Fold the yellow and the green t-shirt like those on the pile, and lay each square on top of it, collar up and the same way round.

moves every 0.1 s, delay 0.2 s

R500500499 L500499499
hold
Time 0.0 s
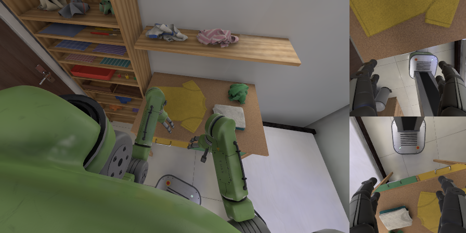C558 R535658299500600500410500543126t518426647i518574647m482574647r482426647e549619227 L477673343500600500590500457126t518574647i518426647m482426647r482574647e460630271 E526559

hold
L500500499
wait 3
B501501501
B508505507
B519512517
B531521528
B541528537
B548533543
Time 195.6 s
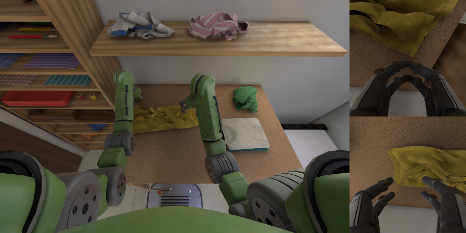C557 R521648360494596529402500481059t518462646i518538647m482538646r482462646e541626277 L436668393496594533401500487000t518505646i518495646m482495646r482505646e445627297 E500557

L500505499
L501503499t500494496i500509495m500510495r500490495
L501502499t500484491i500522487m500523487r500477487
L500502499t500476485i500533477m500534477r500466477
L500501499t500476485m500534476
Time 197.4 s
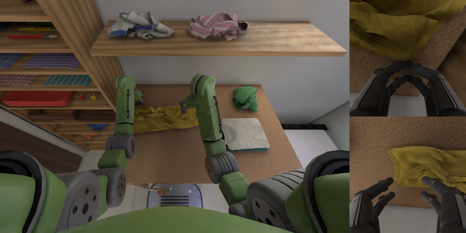C557 R521648361494595529402500481059t518462646i518538647m482538646r482462646e541626277 L435672394495594534401500487000t518504645i518495646m482495646r482505645e445628297 E500557

L499499502
L499499502
L500499502
L500499502
L500499502
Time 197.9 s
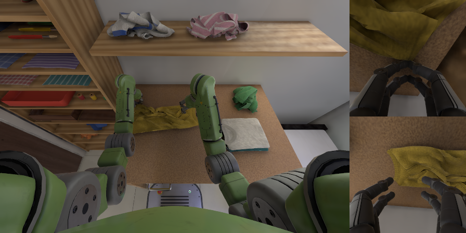C557 R521648361494595529402500481059t518462646i518538647m482538646r482462646e541626277 L435672395495594534401500487000t518504645i518495646m482495646r482505645e445627298 E500557

L499499503
L499499502
L500499502
L500499502
hold
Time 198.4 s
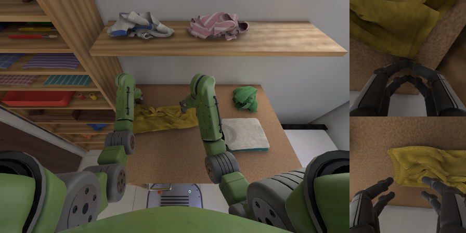C557 R521648360494596529402500481059t518462646i518538647m482538646r482462646e541626277 L434672397495594534401500487000t518504645i518495646m482495646r482505645e445626300 E500557

Lt500477486i500533477m500533477r500467477
Lt500483490i500525484m500526484r500474484
Lt500490494i500516491m500516491r500484491
L500498499t500494496i500510494m500511494r500489494
L501495499t500498497i500506496m500506496r500494496
L501490499t500504500i500497500m500498499r500502499
L502488499t500512501i500488502m500488501r500512501
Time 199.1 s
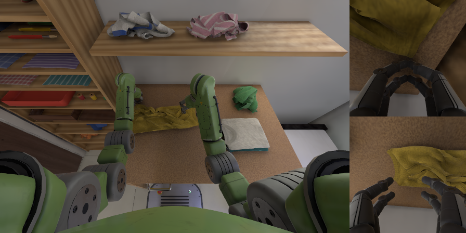C557 R521648360494596529402500481059t518462646i518538647m482538646r482462646e541626277 L434672397495594534401500487000t518506645i518495645m482494646r482506645e445625300 E500557

L502488499t500509501i500489502m500489501r500510501
L502488500t500510501i500488502m500487502r500512502
L501489500m500493501r500507501
L501493499t500503500i500496500m500497500r500504500
Lt500499500i500499500r500501500
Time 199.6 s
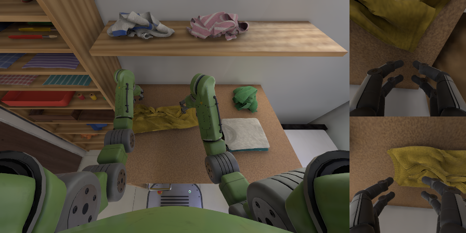C557 R521648360494596529402500481059t518462646i518538647m482538646r482462646e541626277 L435666398495594534401500487023t518520646i518481647m482480647r482519647e445623301 E500557

Lt500499500i500501500m500501500r500499500
hold
Lt500502500i500499499m500499500r500501500
L501499497t500501500
L502499494t500503500i500497500m500497500r500503500
L503499493t500502500i500498500m500498500r500502500
L503499493t500503500i500497500m500497500r500503500
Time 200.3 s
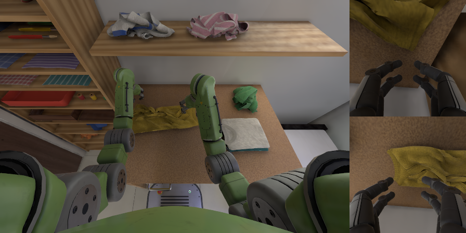C557 R521648360494596529402500481059t518462646i518538647m482538646r482462646e541626277 L435665397495594534401500487025t518521646i518480646m482480647r482521647e445624300 E500557

L503499493i500497500m500497500
L502499493t500503500i500497500m500497500r500503500
L502499493t500503500i500497500m500497500r500503500
L502500493i500497500m500497500r500503500
L503499494t500503500i500496500m500496500r500504500
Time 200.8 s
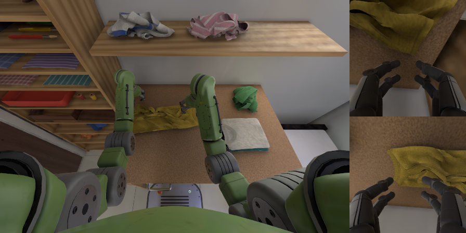C557 R521648360494596529402500481059t518462646i518538647m482538646r482462646e541626277 L436665393495594534401500487035t518526646i518475647m482475647r482525647e446626297 E500557

L503499493
L503499493t500504500i500496500m500496500r500504500
L503499493
L503500493t500504500i500496500m500496500r500504500
L502500494
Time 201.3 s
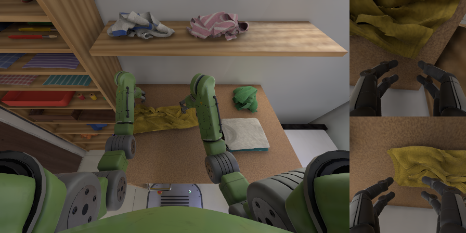C557 R521648361494596529402500481059t518462646i518538647m482538646r482462646e541626277 L438665391495594534401500487043t518530646i518470647m482470647r482530647e446627295 E500557

L501504496
L501508498
L501510499
L500509499
L500506499
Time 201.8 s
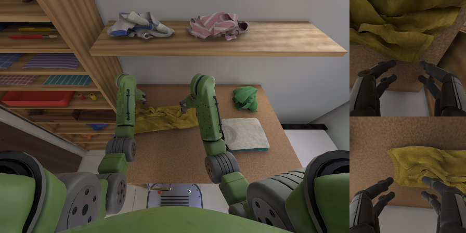C557 R521648361494596529402500481059t518462646i518538647m482538646r482462646e541626277 L438668389495594534401500487050t518533646i518467647m482467647r482533647e447629293 E500557

L500504499
L500503499
L500503499
L500503499
L501503499
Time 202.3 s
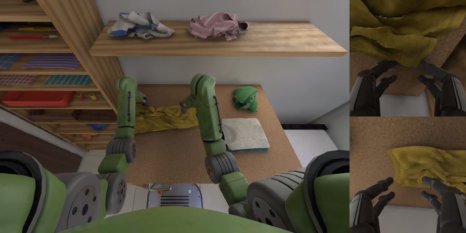C557 R521648361494595529402500481059t518462646i518538647m482538646r482462646e541626277 L438671389495594534401500487050t518533646i518467647m482467647r482533647e446629293 E500557

Le499505500
hold
hold
Lt500498500i500502500m500502500r500498500
Lt500495500i500507499m500508499r500492499
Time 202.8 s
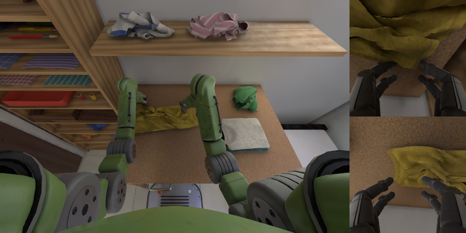C557 R521648361494596529402500481059t518462646i518538647m482538646r482462646e541626277 L438672389495594534401500487049t518533646i518468646m482467647r482533647e447630292 E500557

Lt500490498i500515497m500516496r500484496
Lt500487497i500520495m500520495r500480495
L500499499i500513497m500513497r500487497
Lt500495500i500505500m500504500r500496500
Lt500499501i500500502
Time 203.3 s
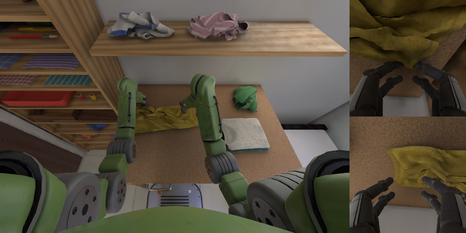C557 R521648361494596529402500481059t518462646i518538647m482538646r482462646e541626277 L438672389495594534401500487018t518519644i518486643m482486643r482514643e447630292 E500557

Lt500502501i500496502m500496502r500504502
Lt500505502i500492503m500492503r500508503
Lt500506502i500490502m500490503r500511503
Lm500492502
Lt500503501
Lt500499500i500501500m500501500r500499500
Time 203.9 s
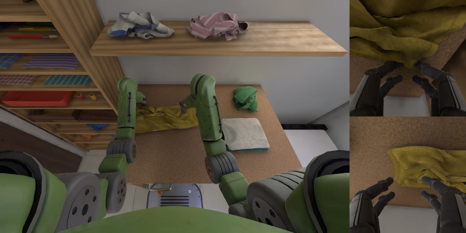C557 R521648361494596529402500481059t518462646i518538647m482538646r482462646e541626277 L438672389495594534401500487030t518524646i518478646m482478646r482522646e447630292 E500557

Lt500495498i500507498m500507498r500493498
Lt500491498i500512497m500512497r500488497
Lt500493498
Lt500494499i500508498m500509498r500491498
Lt500494499i500508498m500508498r500492498
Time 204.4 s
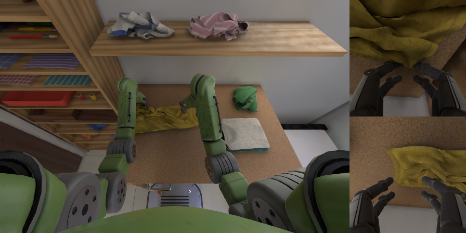C557 R521648361494596529402500481059t518462646i518538647m482538646r482462646e541626277 L438672389495594534401500487019t518518645i518484644m482484645r482516645e447630292 E500557

Lt500495499m500507498r500493498
Lt500495499i500505499m500505499r500495499
Lt500496499i500504499m500504499r500496499
Li500504500
Lt500495498i500506498m500506498r500494498
